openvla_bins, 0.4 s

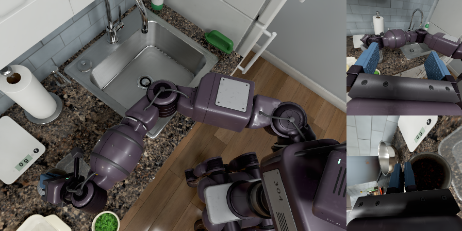R -368 189 647, -89 -12 44, 44 0 90, 6. L 24 307 387, -43 -84 34, 90 -35 26, 94. Camera 1802, 14 -36 -92

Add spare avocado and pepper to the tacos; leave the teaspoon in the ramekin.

139 118 135 87 94 145 0 128 128 128 128 128 128 255
